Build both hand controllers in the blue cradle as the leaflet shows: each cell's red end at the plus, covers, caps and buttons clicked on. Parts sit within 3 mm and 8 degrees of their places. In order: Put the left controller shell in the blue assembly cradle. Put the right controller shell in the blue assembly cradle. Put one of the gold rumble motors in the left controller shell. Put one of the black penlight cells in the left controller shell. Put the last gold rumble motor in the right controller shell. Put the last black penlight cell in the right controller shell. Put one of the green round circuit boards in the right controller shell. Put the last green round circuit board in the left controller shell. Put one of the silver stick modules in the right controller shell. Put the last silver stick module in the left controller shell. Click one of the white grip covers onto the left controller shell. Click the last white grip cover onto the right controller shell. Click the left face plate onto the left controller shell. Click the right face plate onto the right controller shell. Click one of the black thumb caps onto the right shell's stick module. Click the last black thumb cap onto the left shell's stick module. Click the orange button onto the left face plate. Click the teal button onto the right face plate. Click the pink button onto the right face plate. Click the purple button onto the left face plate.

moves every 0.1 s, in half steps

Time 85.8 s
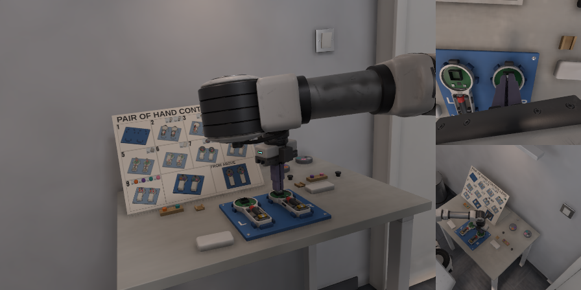C514 R533579438501600500584500554003e501511354

hold
hold
hold
hold
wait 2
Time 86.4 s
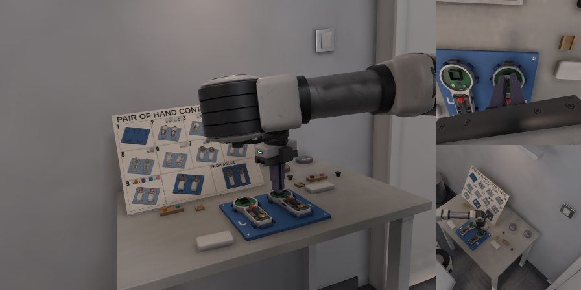C514 R533579438500600500584500554009e501511354

R500480500
R501456502500502500500
R507430515500508500500
R513420534500518500500
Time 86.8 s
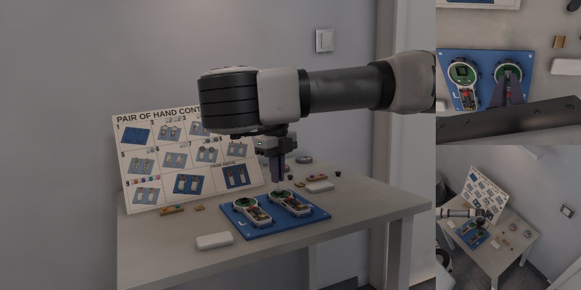C514 R533571439500600500585500552009e501506355

R524432567500536500500e505474571
R534454599500552500500e514490608
R544480620500564500500
R548498627500570500500
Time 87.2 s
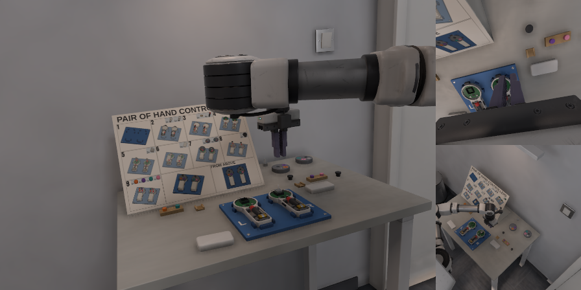C514 R540561457500600500598500521009e504502374

R547510628500570500500
R546512627500568500500
R541510611502560499500
R534508592502550499500
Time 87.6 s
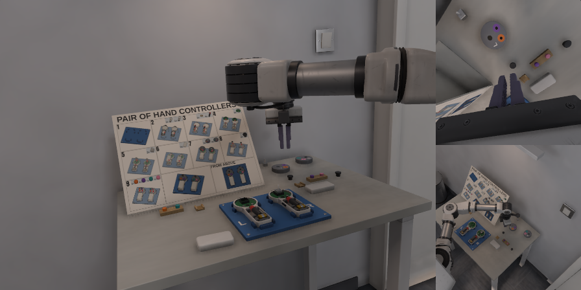C514 R549562483501600499596499474009e514503400

R521506567503536501500
R514506543503524501500
R505504520
hold
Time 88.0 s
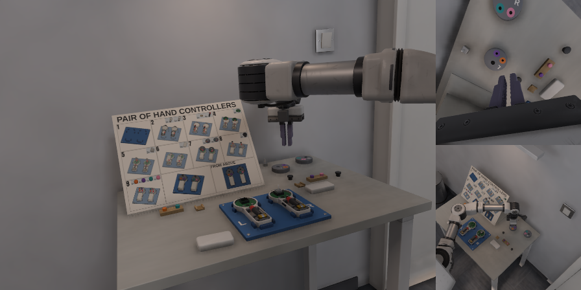C514 R553563493501600500590499456009e520504408

hold
R499500498500500500500
R498500501500502500507
R496496505501514502500
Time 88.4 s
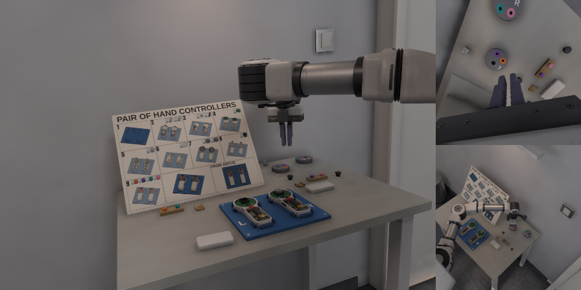C514 R552563493501600500589499455009e520504408

R495494510502528503500
R490494518505550504500
R485496525505570504500
R480498533505586509500
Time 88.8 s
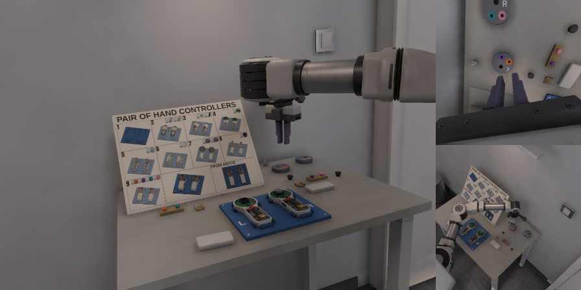C514 R550562497498600503564503424016e521503409

R480498537504596511500
R478498537503600512500
R478500537503600512500
R478504537502600515500
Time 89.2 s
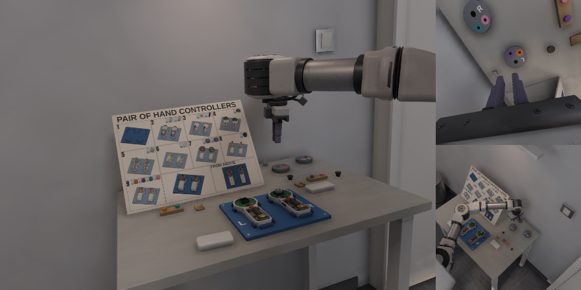C514 R545562505494599509499509400016e523502412

R476508538501600518500
R475520540500598519500
R474534542500594519500
R476554538498578515500
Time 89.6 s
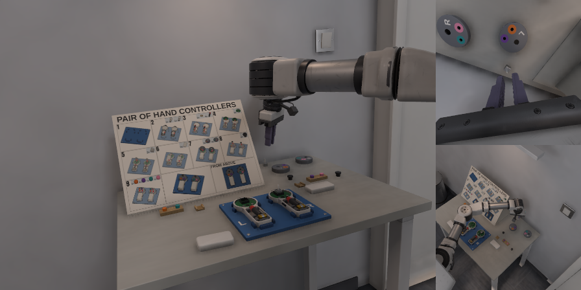C514 R540567513489598515436504423016e526503416

R479564531498556513500
R487560522500532507500
R491544512500514504500
R496524505
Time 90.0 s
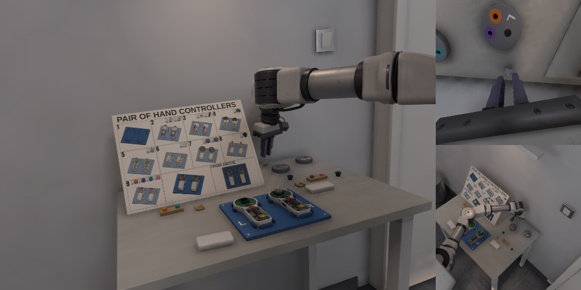C514 R537578517487598516421500438016e529509419

hold
hold
hold
R498510501
R498522504
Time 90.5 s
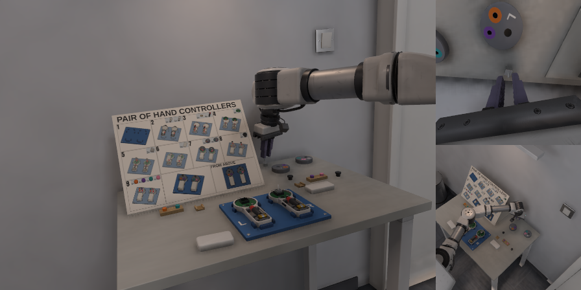C514 R537579517487598516421500438016e530510419

R498528504
R498522504
R498512504
R498506501
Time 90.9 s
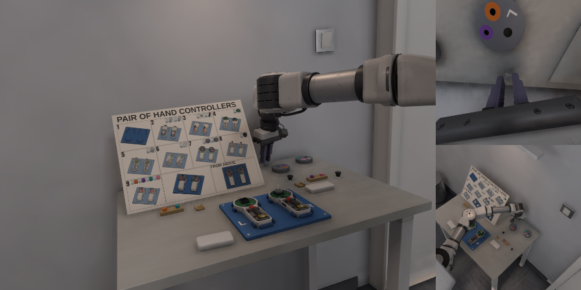C514 R537584518487598516422500438016e531512420

hold
R500502500500500500484
hold
hold
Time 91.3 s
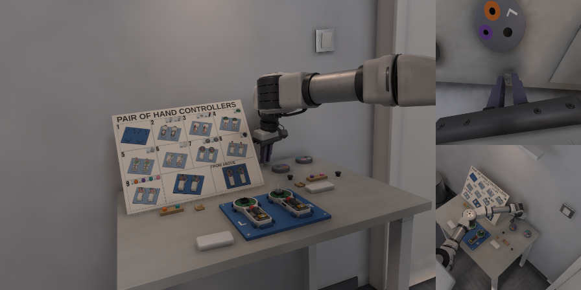C514 R537584518487598516421500438007e531512420

hold
hold
hold
R501478497
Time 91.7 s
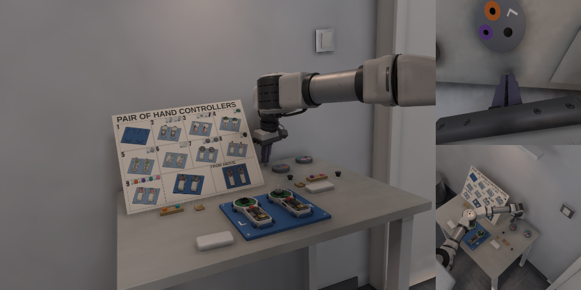C514 R537584518487598516422500438003e531512420

R501456495
R505434481500498500500
R513430460
R519446430500496500500e448470445
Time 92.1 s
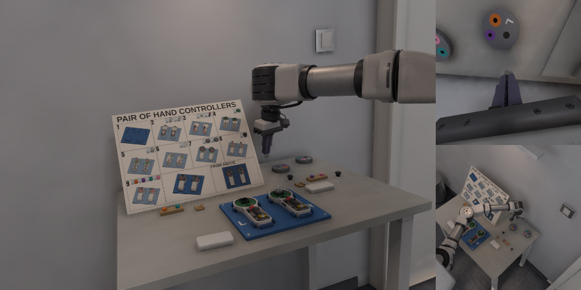C514 R538573514487598516422500437003e527506416

R522470405499496498500e441484433
R508490385499494498500
R489496376499492498500
R469502374497492499500
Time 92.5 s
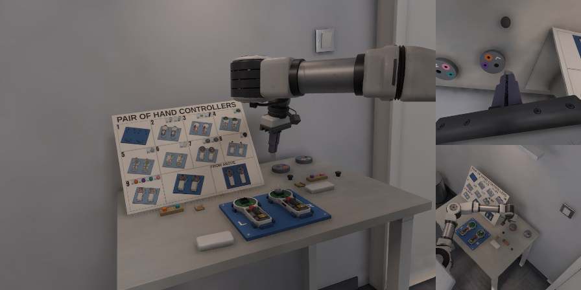C514 R540569492486598516425500434003e514502399

R455502375497494499500
R446502379499494498500
R440502380499494498500
R434502383497492499500
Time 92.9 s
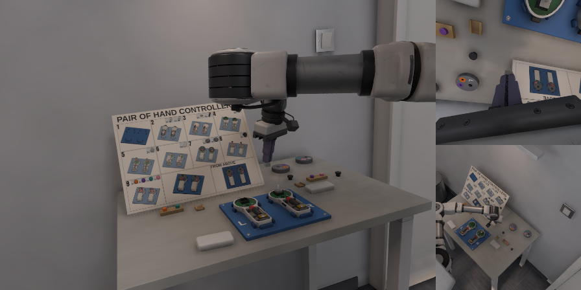C514 R530569467486598516428501431003e504500374

R432502382497492499500e480496370
R430502383500494500500e490500366
R432502387500494500500e500498372
R439510399498494501500e507502386
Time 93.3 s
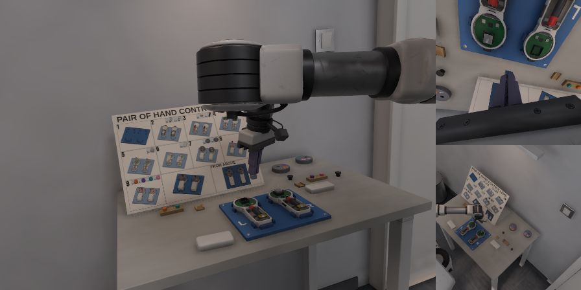C514 R516569443486598515431501428003e502499347

R451522415497494499500e510508408
R469528444e508508444
R484530473
R495520491
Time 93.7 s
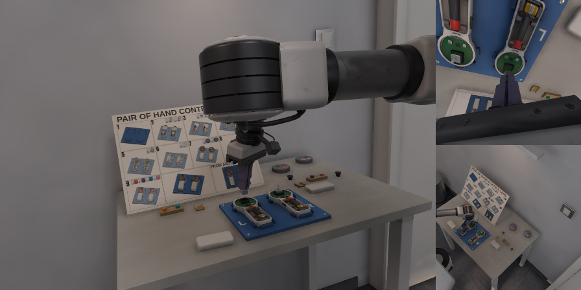C514 R509574430486598514433500426003e504501334

hold
R500500500
hold
R501502502
R501510502e500514500
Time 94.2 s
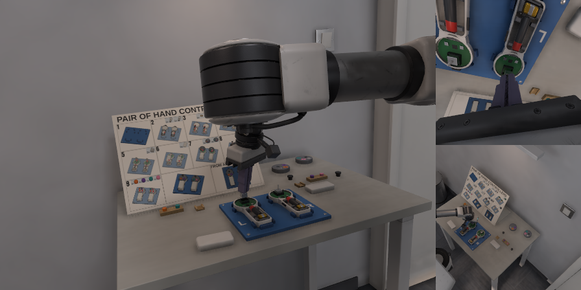C514 R509575430486598513433500426003e504501334

R501520502
R501520502
R501514502501500502500
hold
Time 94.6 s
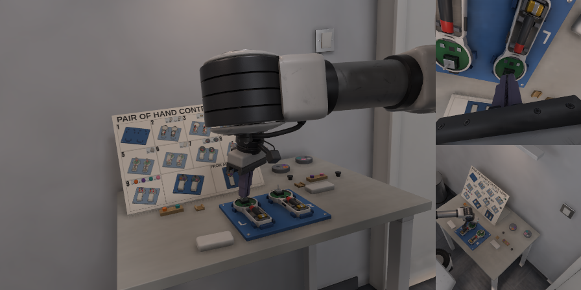C514 R509578430485598514433500426003e503504335

R500504500
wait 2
R500500500500500500510
R500500500500500500506
hold
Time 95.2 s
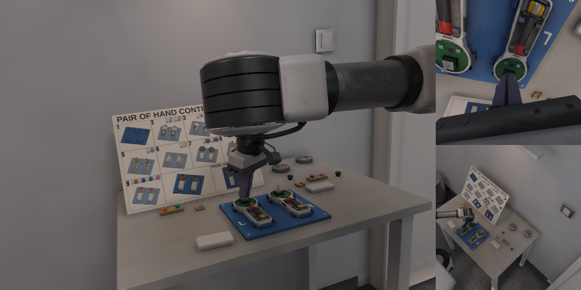C514 R509579430485598514433500426005e503505334

hold
hold
hold
R502484496
R503468493
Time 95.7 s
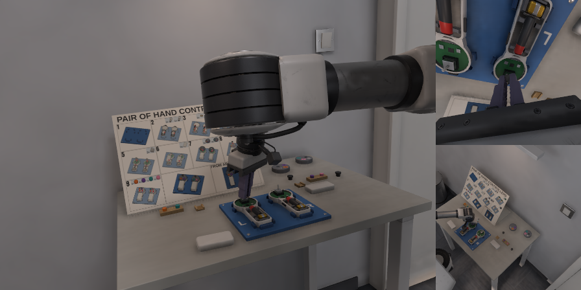C514 R509578430485598514433500426007e503504334

R499462487499494498500
R491468477500484496500
R477478458501468490500
R464486436499454487540
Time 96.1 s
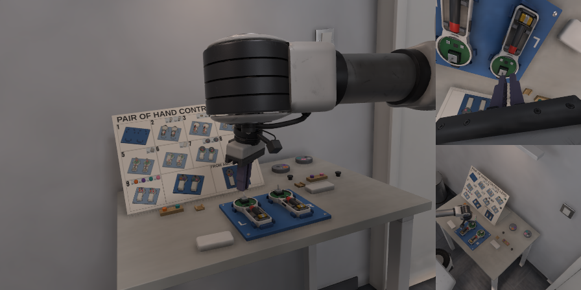C514 R507571425487598512442502419007e505500329

R450492413497438483540
R442498400496426481540
R440508396494422483540
R442518400493426485540e528516439
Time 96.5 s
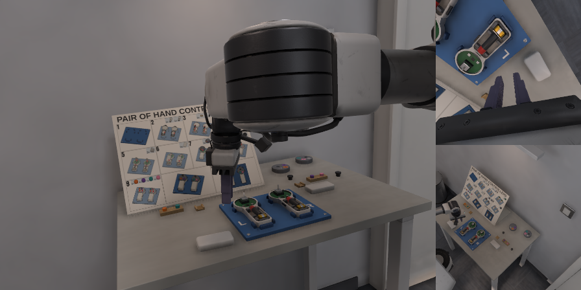C514 R496571406495600505488504401027e511500314

R454536420493442488527e522522452
R468552442495458491500
R484552470497476495500
R493540488
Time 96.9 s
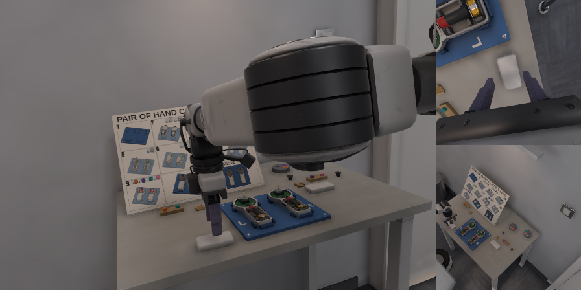C514 R489580393501600501521501402054e514505307

R499522498
hold
hold
hold
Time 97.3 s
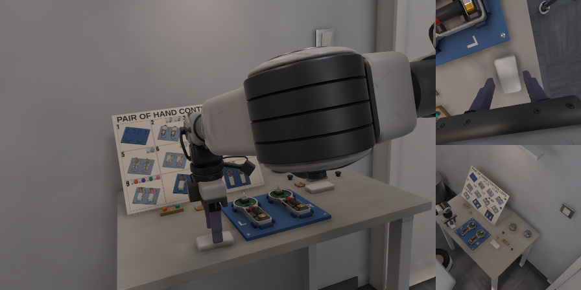C514 R489582393501600501521500402054e514507307

R499512498498500501500
R499522498
R498526501
R498520501
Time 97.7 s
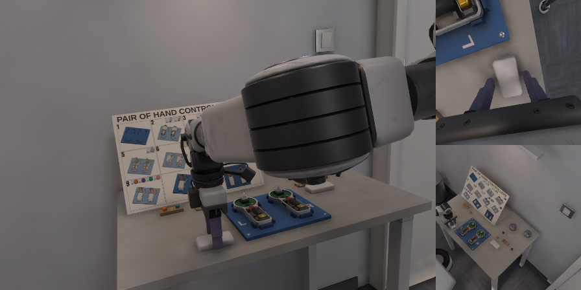C514 R489586393501600500521500402054e514508308

R500512500
hold
hold
R500500500501500502474
hold
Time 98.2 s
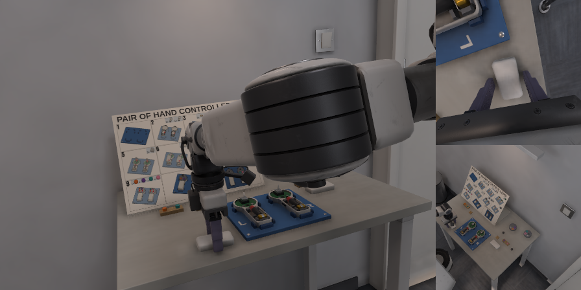C514 R489587393500600500521500402054e514509308

hold
hold
hold
hold
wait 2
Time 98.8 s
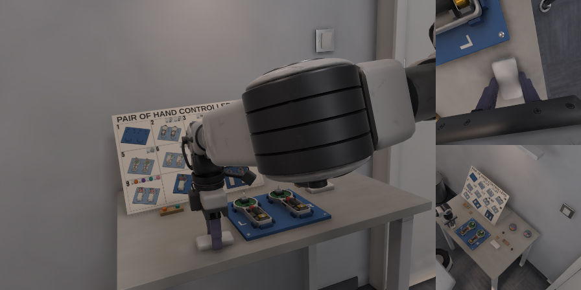C514 R489587393500600500521500402039e514509308

R501480502500498500500
R505458504500492500500
R516442511500470500500
R530442519500446500500
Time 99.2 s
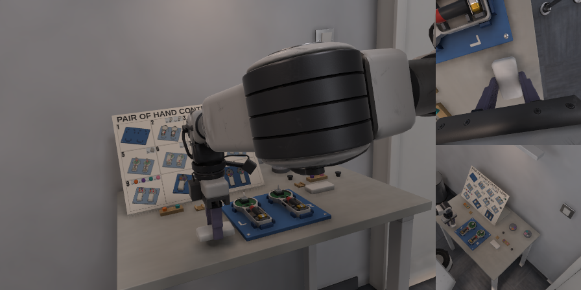C514 R490580394500600500530500405039e514505308

R544456530500422500500
R551474535500408500500e489492521
R555490537502402499500e488504526
R556496539502400499500e485506530
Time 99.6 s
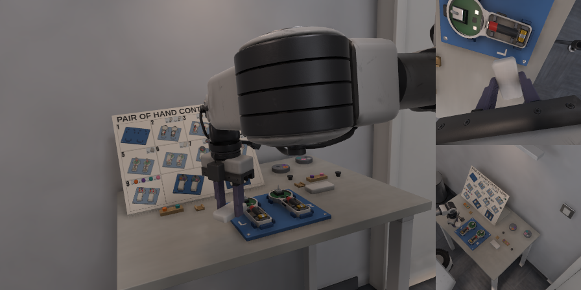C514 R500574401499600500579500439039e512503312

R555500537499400498500e483506534
R552502536500402500500
R547508532500412500500
R538508528500424500500
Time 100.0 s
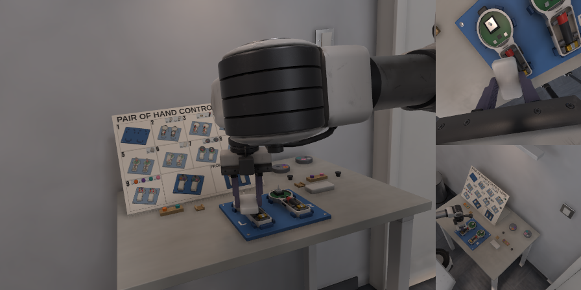C514 R511574408500600499600500502039e508504319

R528512520502446499500
R516516511502468499500
R508512505500486500500
hold
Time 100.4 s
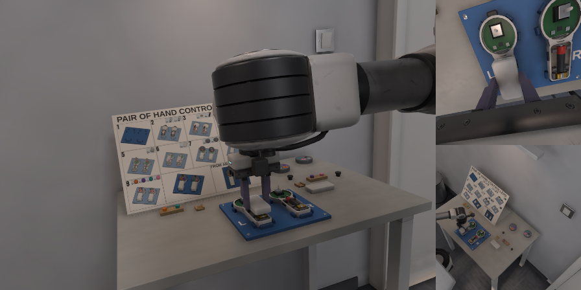C514 R515577411501600499596499529039e507505322

hold
hold
R499510498
R500522500500498500500
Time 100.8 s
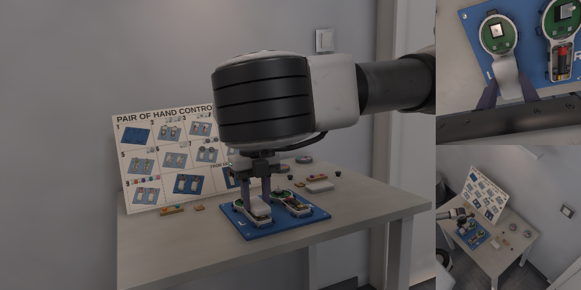C514 R515578411501600499596500530039e507506322

R500524500
R500520500
R500520500
R500524500
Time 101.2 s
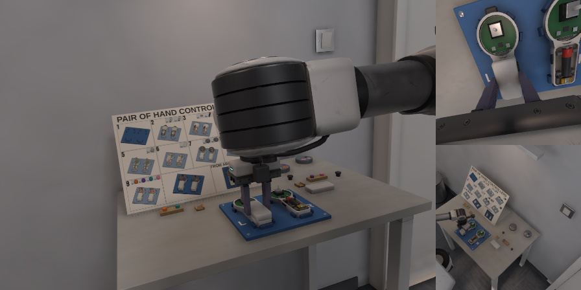C514 R515581411500600500595500530039e507507322

R500526500
hold
hold
R499512498500500500510
R499502498500500500505
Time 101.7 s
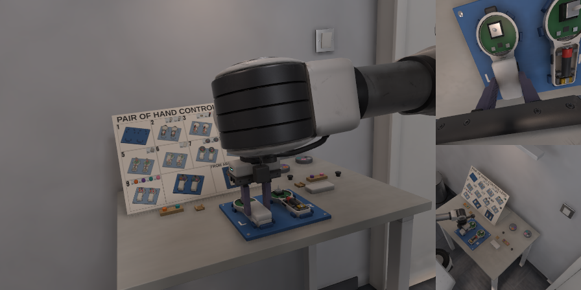C514 R515581411501600499595500530039e507507322

R499500498
hold
hold
hold
hold
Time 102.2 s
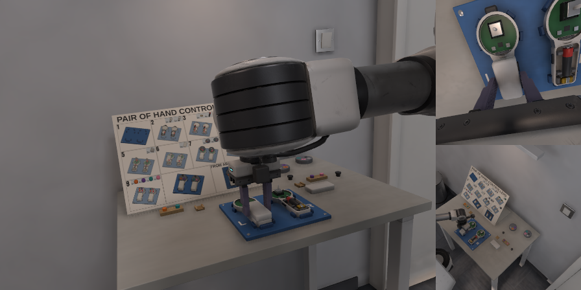C514 R515581411500600499595500530044e507507322

hold
R500482500
R504464502500502500500
R514460512500514500500
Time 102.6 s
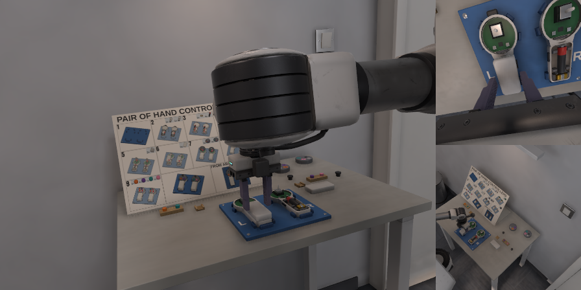C514 R515576411500600500596500529044e507505322

R532468525500528500510e491490524
R554478543500548500500e485494553
R573484559500564500500e480498575
R590490572500580500500
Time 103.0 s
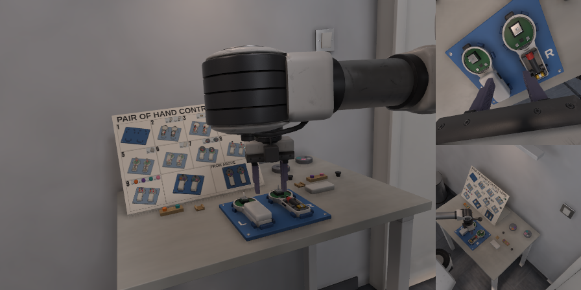C514 R527572421500600500600500492054e504503331

R604496580500592500500
R610500586499596498500
R608502587499596498500
R604508584500594500500
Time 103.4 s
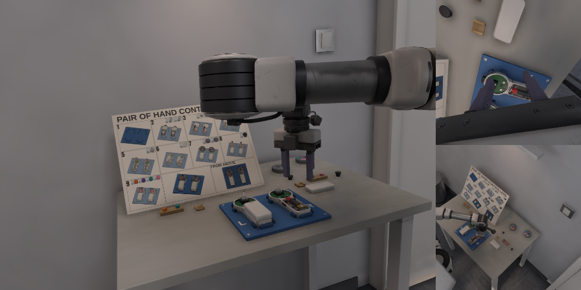C514 R549572438500600499572499430054e502503358

R600518578502588499500
R583530564502572499500e521528604
R561542547502554499500
R535544528500534500500
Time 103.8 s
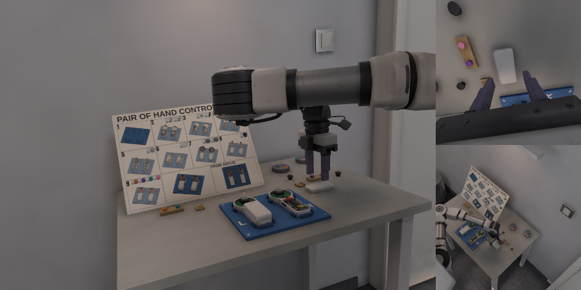C514 R565579450500600500532500405054e506507381

R515536514500516500500
R505522504
hold
hold
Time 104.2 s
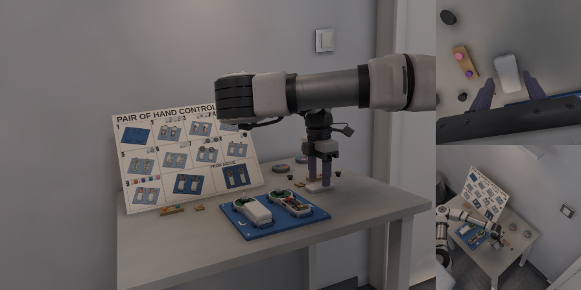C514 R566582451500600499528500404054e507510384

hold
R500512500
R500522500
R500526500
R500520500
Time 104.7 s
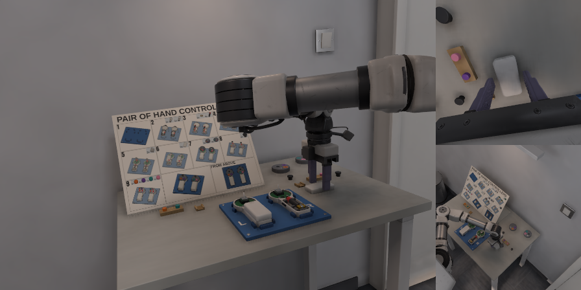C514 R566586451500600499528500404054e507512384

R502512499
hold
hold
R500500500502500499474
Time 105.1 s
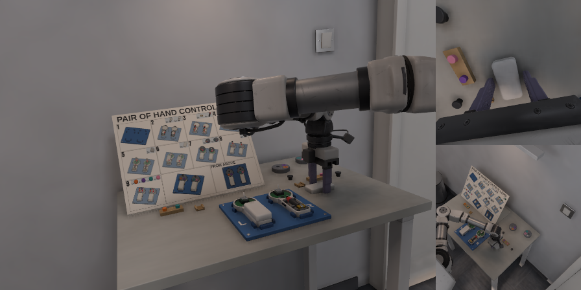C514 R566587451500600500528500404054e507512384

hold
hold
hold
hold
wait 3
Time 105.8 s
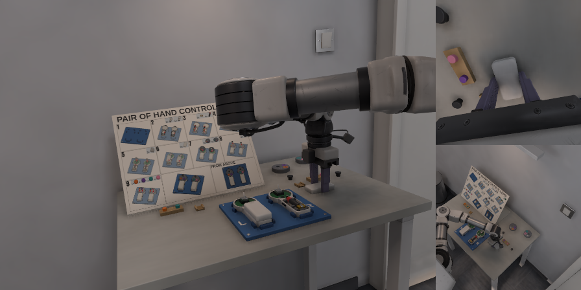C514 R566587451500600500528500404039e507513384

R499480498500498500500
R494458494500492500500
R483442480500472500500
R471440464500450500500
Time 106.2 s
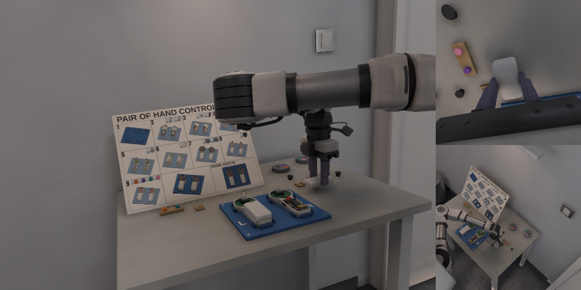C514 R564580449500600500536500407039e506509381

R458454446500426500500
R448472436500410500500
R443488432500404500500e485500404
R443496429499402498500
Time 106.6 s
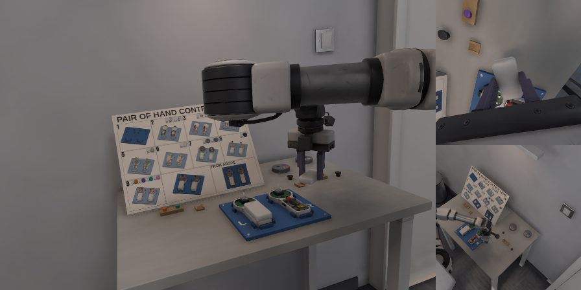C514 R554573437500600501582501443039e502505363

R443502429499402498500
R444504433498404501500
R451506441498416501500
R461510451498430501500
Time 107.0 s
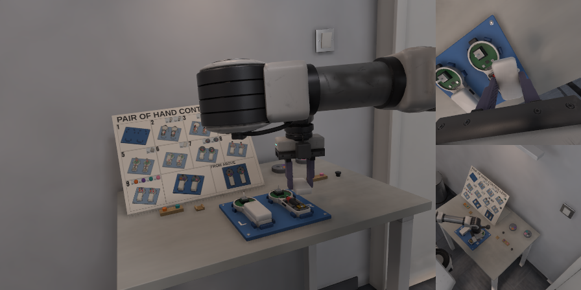C514 R543574423500600500600500506039e502506343

R473516467500452500500
R484518481500472500500
R492512491
R498504497
